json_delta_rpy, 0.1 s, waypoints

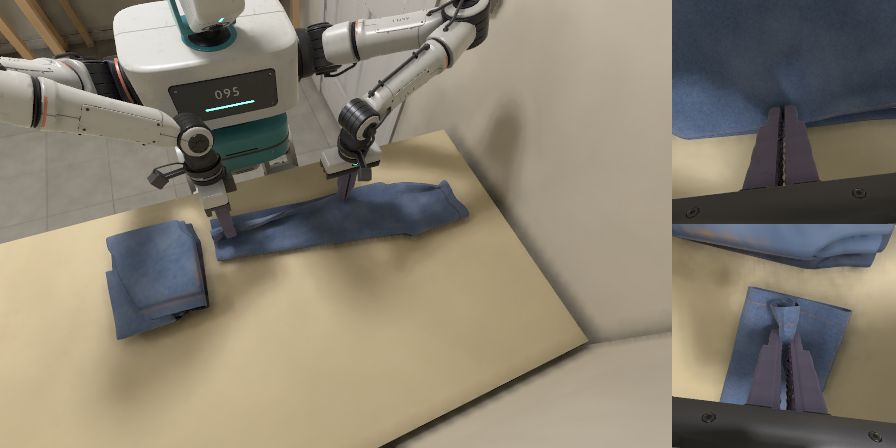R 321 -83 820, 25 0 -97, -97 0 -25, 6. L 308 216 811, 0 0 -100, 0 -100 0, 4. Base. Camera 704 -29 1521, -40 24 -89, 37 93 9

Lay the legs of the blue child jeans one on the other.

{"right": {"position": {"x": -4.0, "y": -0.4, "z": -3.5}, "rotation": {"roll": -0.2, "pitch": 0.5, "yaw": 0.0}, "grip": 0.07}, "left": {"position": {"x": -0.4, "y": 0.0, "z": -0.3}, "rotation": {"roll": 0.3, "pitch": -0.2, "yaw": 0.3}, "grip": 0.05}, "base": {"forward": 0.7, "left": 0.0, "turn_left": 0.0}}
